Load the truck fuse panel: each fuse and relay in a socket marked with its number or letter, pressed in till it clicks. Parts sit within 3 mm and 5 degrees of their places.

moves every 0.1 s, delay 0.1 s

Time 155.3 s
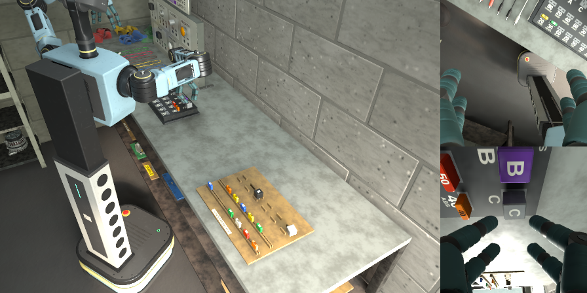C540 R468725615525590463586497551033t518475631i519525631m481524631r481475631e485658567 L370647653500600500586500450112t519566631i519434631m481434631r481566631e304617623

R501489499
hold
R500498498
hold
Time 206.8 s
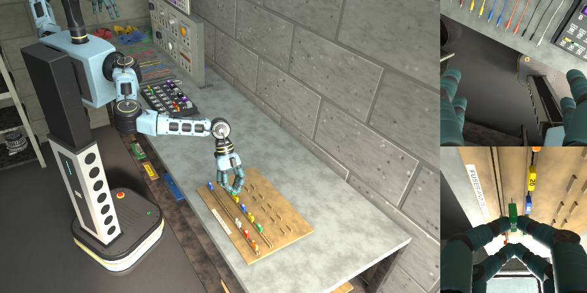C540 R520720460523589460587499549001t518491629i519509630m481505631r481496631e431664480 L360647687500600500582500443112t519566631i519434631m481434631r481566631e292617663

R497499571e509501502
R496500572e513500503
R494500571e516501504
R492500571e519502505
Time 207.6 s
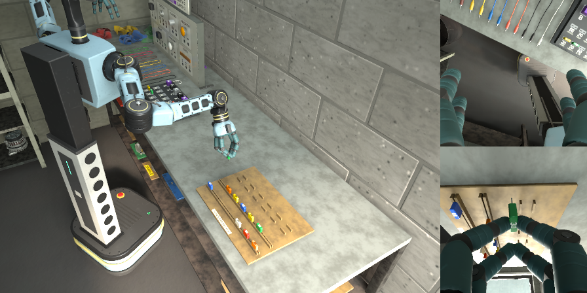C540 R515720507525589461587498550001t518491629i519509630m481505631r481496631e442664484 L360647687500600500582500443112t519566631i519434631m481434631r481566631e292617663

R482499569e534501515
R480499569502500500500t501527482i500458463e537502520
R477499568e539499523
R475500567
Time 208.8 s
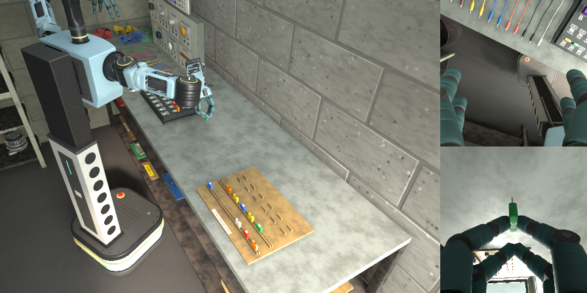C540 R489720574526589462587496550001t519491629i519509630m481505631r481496631e481657522 L360647688500600500582500443112t519566631i519434631m481434631r481566631e292617663

R458499558e518486573
R457499558502500500500e511489573
R455499556e504491574
R453500555
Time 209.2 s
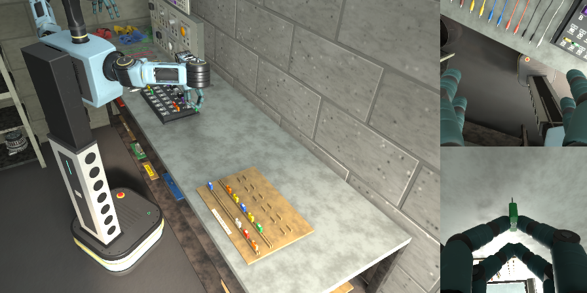C540 R475720593526589462587495550001t519491629i519509630m481505631r481496631e486653547 L360647688500600500582500443112t519566631i519434631m481434631r481566631e292617663

R452500553501500500500
R451501552
R452501548
R455502543e479503557
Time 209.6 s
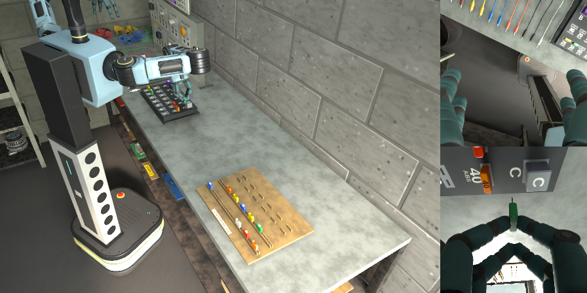C540 R460720611527589463587495550001t519491629i519509630m481505631r481496631e482653570 L360647688500600500582500443112t519566631i519434631m481434631r481566631e292617663

R461503536e479502547
R468504529502500500500
R476506522
R484507514
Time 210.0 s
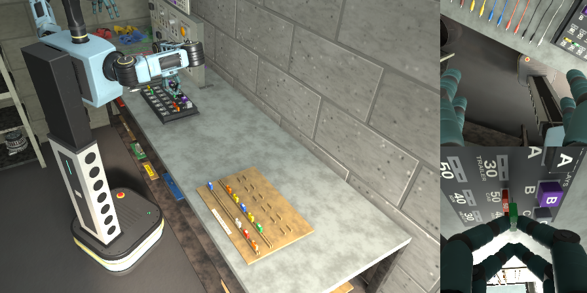C540 R447721623527589463587494550001t519491629i519509630m481505631r481496631e475654584 L360647688500600500582500443112t519566631i519434631m481434631r481566631e292617663

R491506508
hold
hold
hold
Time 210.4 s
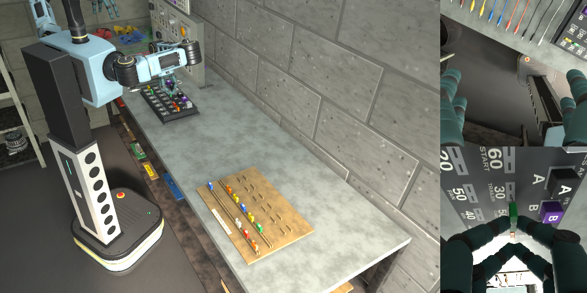C540 R444723626527589464587494550001t519491629i519509630m481505631r481496631e473655587 L360647688500600500582500443112t519566631i519434631m481434631r481566631e292617663

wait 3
R501500497
hold
Rt499527483i501458462
hold
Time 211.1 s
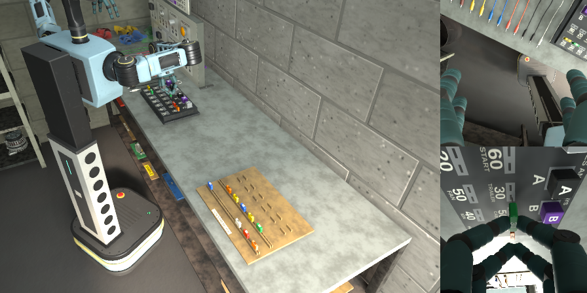C540 R444723625527589464587494550001t519491629i519509630m481505631r481496631e474655586 L360647688500600500582500443112t519566631i519434631m481434631r481566631e292617663

hold
R500505499
R500510498
R500514498
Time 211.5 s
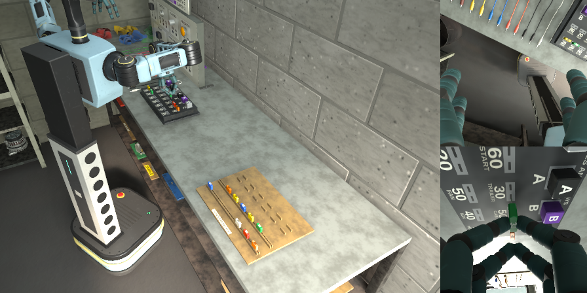C540 R444724625527589464587494550001t518491629i519508630m481505631r481496631e474655586 L360647688500600500582500443112t519566631i519434631m481434631r481566631e292617663

R500515498
R500512499
R500510499
R500508499
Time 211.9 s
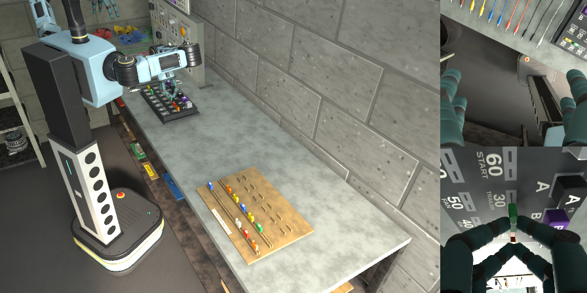C540 R444729625527589464587494550001t518491629i519508630m481505631r481496631e473658587 L360647688500600500582500443112t519566631i519434631m481434631r481566631e292617663

R500507498
R500508498
R500509498
hold
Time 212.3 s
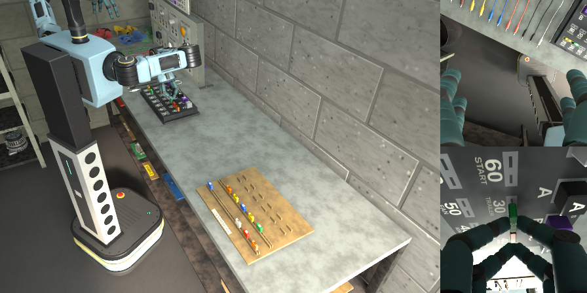C540 R444731625527589464587494550001t518491629i519508630m481505631r481496631e473659587 L360647688500600500582500443112t519566631i519434631m481434631r481566631e292617663

R500505498
hold
hold
R500506498
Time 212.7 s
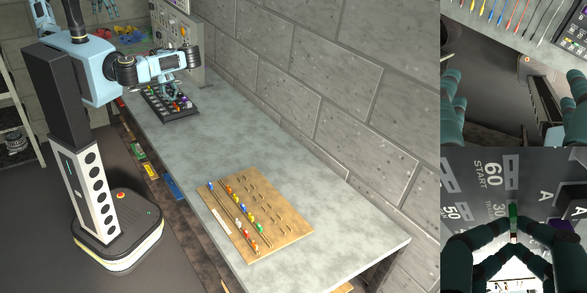C540 R444732625527589464587494550001t518491629i519508630m481505631r481496631e473659587 L360647688500600500582500443112t519566631i519434631m481434631r481566631e292617663

R500508498
R500510497
R501512497
R501513497t501528481i500459464
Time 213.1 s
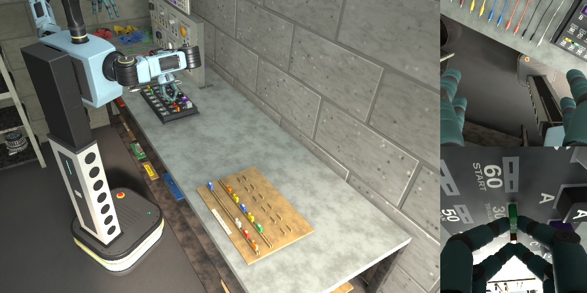C540 R444733625527590465587493550001t517491629i519509630m481505631r481496631e473660587 L360647687500600500582500443112t519566631i519434631m481434631r481566631e292617663

hold
R501508498
R501503498
R501499499
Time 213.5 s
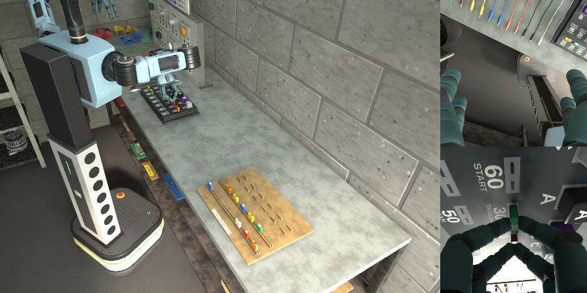C540 R444733625527590465587493550001t518492628i519509630m481505631r481496631e473660587 L360647687500600500582500443112t519566631i519434631m481434631r481566631e292617663

R501497499
hold
R500498499
hold
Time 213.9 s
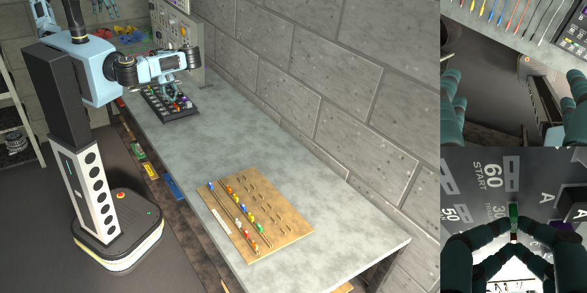C540 R444733625527589464586494550001t518492628i519509630m481505631r481496631e473660587 L360647688500600500582500443112t519566631i519434631m481434631r481566631e292618663

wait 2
R500499499t500515493i500475486m500475485r500525484
Rt499500500i500500499m500500499r500501500
Rt500498500i500502500m500502500r500498500
R500498499t500496500i500504500m500504500r500496500
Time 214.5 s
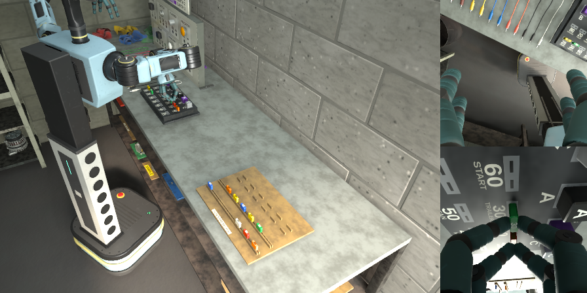C540 R444733625527589464586494550005t518490629i519511630m481507631r481495631e473660587 L360647688500600500582500443112t519566631i519434631m481434631r481566631e292617663

R500493499t501489500i500510500m500513500r500485499e501494499
R501486498t501485501i500512500m500514500r500484499e501491499
R506479493t500491502i500508501r500487500e505486492
R513475486t500498501
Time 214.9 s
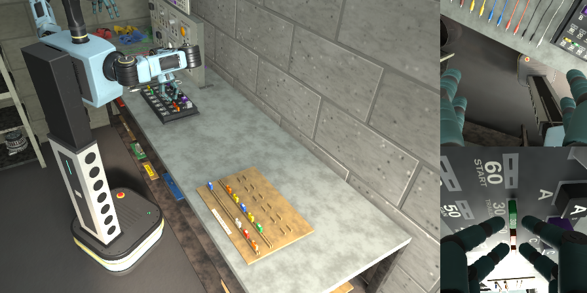C540 R444730625527589464586494550027t519478630i519521630m481519631r481482631e474657586 L360647688500600500582500443112t519566631i519434631m481434631r481566631e292617663

R525477474t500501501
R536482464
R544490456
R547495451
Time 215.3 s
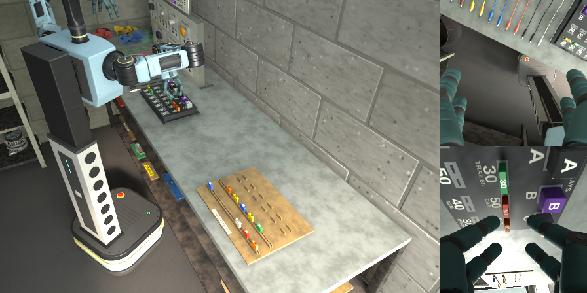C540 R453723617527590465586494550029t519477631i519522631m481522631r481478631e481653573 L360647688500600500582500443112t519566631i519434631m481434631r481566631e292617663

R547498448499500501500
R546499447
R544500446e505500432
R543500445498500500500
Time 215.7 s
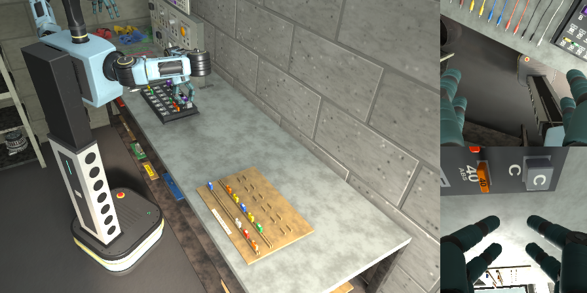C540 R469722600526590465587495550029t519477631i519522631m481522631r481478631e486653550 L360647688500600500582500443112t519566631i519434631m481434631r481566631e292617663

R542500444
R541500443
R540501442
R539500441
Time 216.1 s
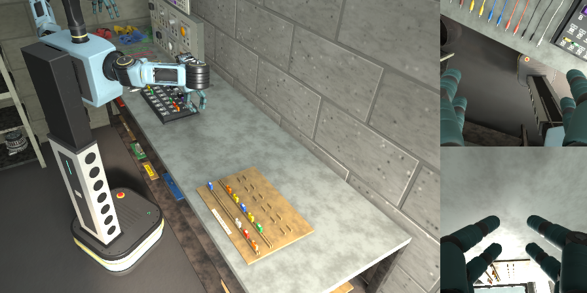C540 R483722582525590464587496550029t519477631i519522631m481522631r481478631e482656526 L360647688500600500582500443112t519566631i519434631m481434631r481566631e292617663

R537500440499500500500
R536500439e466515444
R534500438e463516450
R533500438e461516455
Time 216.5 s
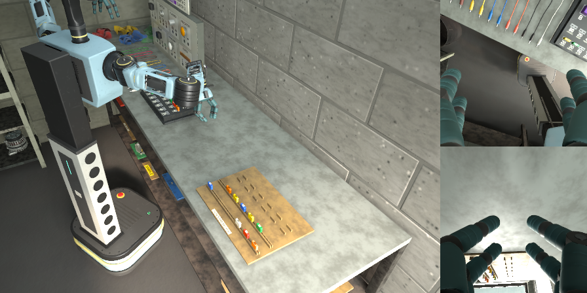C540 R496722563525590464587496550029t519477631i519522631m481522631r481478631e472661506 L360647687500600500582500443112t519566631i519434631m481434631r481566631e292617663

R531500437498500500500e461513460
R530500436e462509466
R528500435e463507471
R527500434e464505475
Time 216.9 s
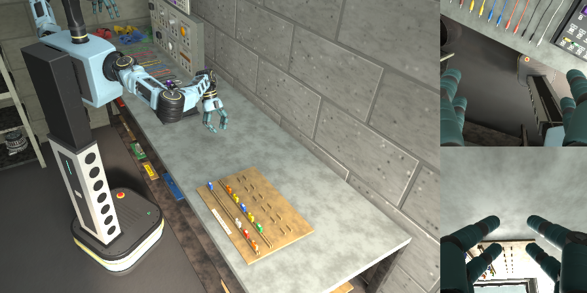C540 R507722542524590463587497550029t519477631i519522631m481522631r481478631e459664493 L360647687500600500582500443112t519566631i519434631m481434631r481566631e292617663

R525500433e466504479
R524500433e470502483
R522500432e473500486
R521499432498500500500e476499488
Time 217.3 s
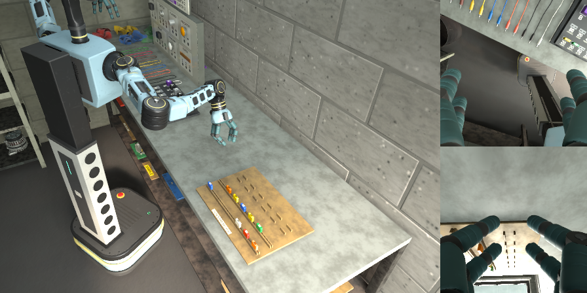C540 R516723521524590463587498550029t519477631i519522631m481522631r481478631e448666487 L360647687500600500582500443112t519566631i519434631m481434631r481566631e292617663

R519499431e480499491
R518499431e483500493
R516499431e485500494
R514499430e487499495
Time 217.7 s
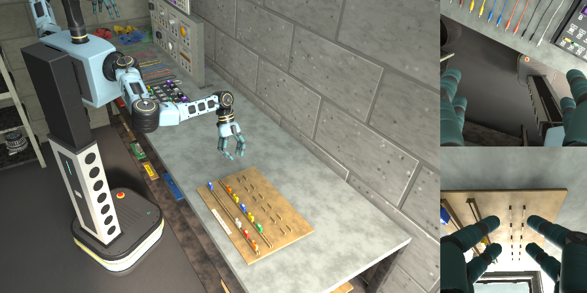C540 R523723499523590462587499550029t519477631i519522631m481522631r481478631e442666484 L360647687500600500582500443112t519566631i519434631m481434631r481566631e292617663

R512499430e492500497
R511499430
R510500431498499500500
R508501432
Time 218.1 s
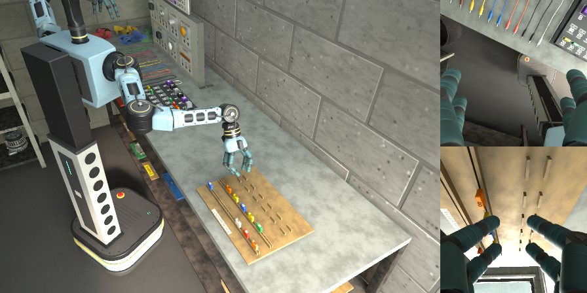C540 R527723476523590462587499550029t519477631i519522631m481522631r481478631e440665483 L360647687500600500582500443112t519566631i519434631m481434631r481566631e292617663

R506504438
R504508444
R503513456
R502516467
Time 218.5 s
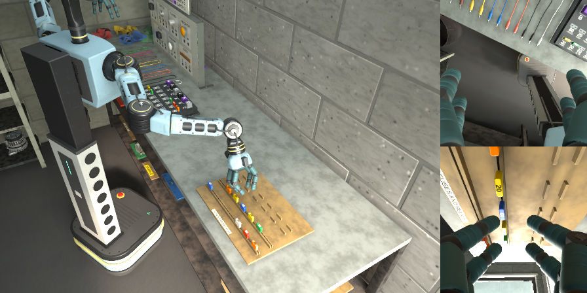C540 R530725456523589462586500550029t519477631i519522631m481522631r481478631e442666484 L360647687500600500582500443112t519566631i519434631m481434631r481566631e292617663

R501515480
R500513489499500500500
hold
R499504498
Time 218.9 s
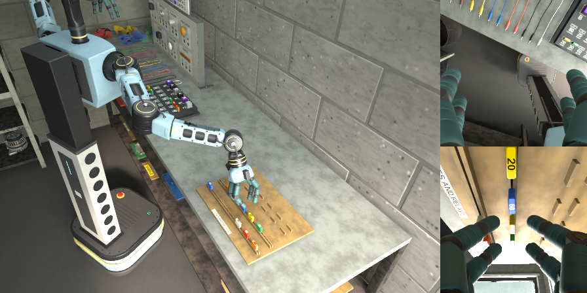C540 R531730449523589461586500550029t519477631i519522631m481522631r481478631e444667485 L360647687500600500582500443112t519566631i519434631m481434631r481566631e292617663

hold
hold
hold
hold
hold
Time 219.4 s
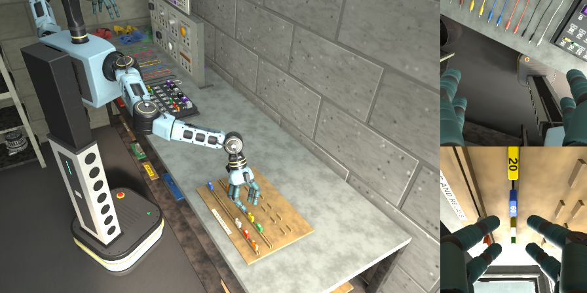C540 R531731449523589461586500550029t519477631i519522631m481522631r481478631e444667485 L360647687500600500582500443112t519566631i519434631m481434631r481566631e292617663

R498498501
R497498502
hold
hold
R499499500
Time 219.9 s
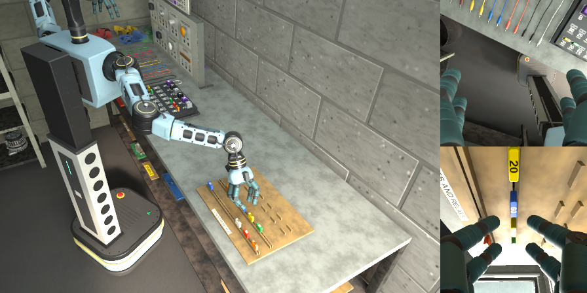C540 R530731449523589461586500550029t519477631i519522631m481522631r481478631e444667485 L360647687500600500582500443112t519566631i519434631m481434631r481566631e292617663

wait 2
R499507500500501500500t500505500i500495500m500495500r500505500
R499513499e502509503
R499515499t500505500i500495500m500495500r500505500e503509503
R499513500t500505500i500495500m500495500r500505500
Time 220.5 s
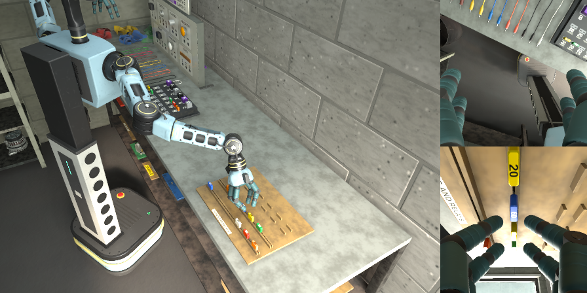C540 R530734449523589461587500550020t519482631i519518631m481518631r481482631e445669486 L360647687500600500582500443112t519566631i519434631m481434631r481566631e292617663

Rt500505500i500495500m500495500r500505500
R499503500t500505500i500495500m500495500r500505500
R499500500t500505500i500495500m500495500r500505500
Rt500505500i500495500m500495500r500505500
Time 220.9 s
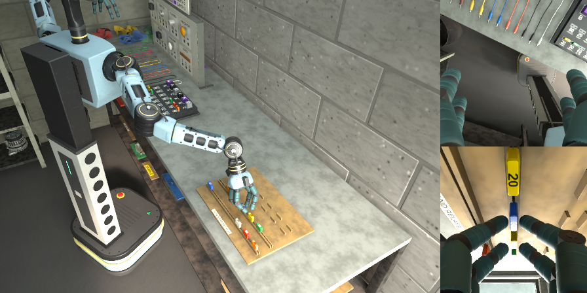C540 R530736449522589460587500550008t519488631i519513631m481513631r481487631e445670486 L360647687500600500582500443112t519566631i519434631m481434631r481566631e292617663

Rt500505500i500495500m500495500r500505500
Rt500500499i500499500m500495500r500505500
Rt500500499i500500499m500495500r500505500
R499499500t500508497i500488495m500492496r500509496
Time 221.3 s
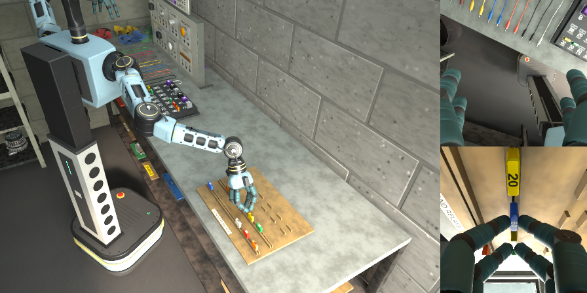C540 R530736449522589461587500550007t519489631i519512632m481507631r481493631e445670486 L360647687500600500582500443112t519566631i519434631m481434631r481566631e292617663

R499494500t500521490i500470483m500475484r500525484
R499488500t500530481i500458468m500462468r500538468
R498480500t500532478i500456462m500460464r500540463
R499475500i500456462m500461464
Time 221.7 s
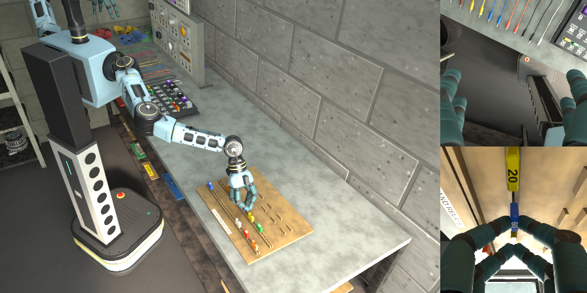C540 R531733449523589461587500550001t519492630i519510631m481505630r481495630e445669485 L360647687500600500582500443112t519566631i519434631m481434631r481566631e292617663

R498474500t500530479r500539464
R499477500
R499485500
R499492500
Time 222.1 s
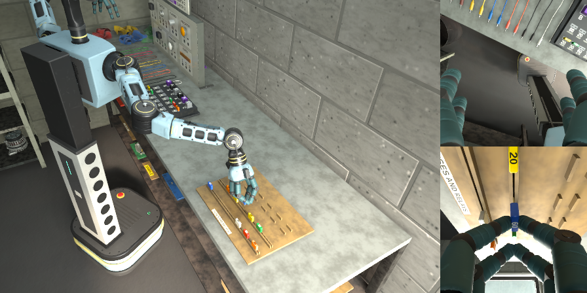C540 R530726449523589461587500550001t519493630i519510631m481505630r481496630e443666485 L360647687500600500582500443112t519566631i519434631m481434631r481566631e292617663

hold
hold
hold
R498493506
R498487514
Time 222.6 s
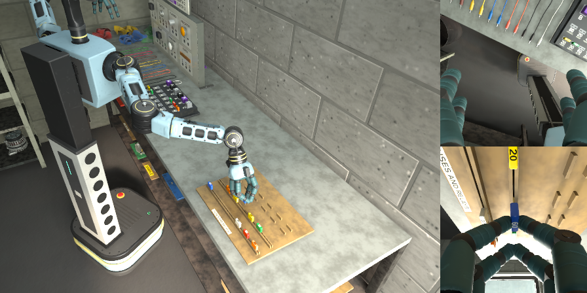C540 R530725449522589461587500550001t519493630i519510631m481505630r481496630e443666484 L360647687500600500582500443112t519566631i519434631m481434631r481566631e292617663

R497484528
R495486540
R493491553
R491494561e494500498
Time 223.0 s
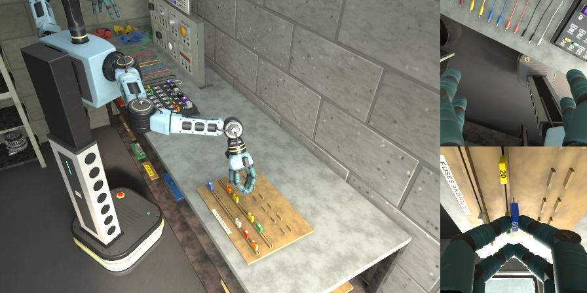C540 R529721461523589460587500550001t519493630i519510631m481505630r481496630e440664483 L360647687500600500582500443112t519566631i519434631m481434631r481566631e292617663

R489497567e496502499
R488498569501500499500e500501500
R486500570e503501501
R485500569e508502503
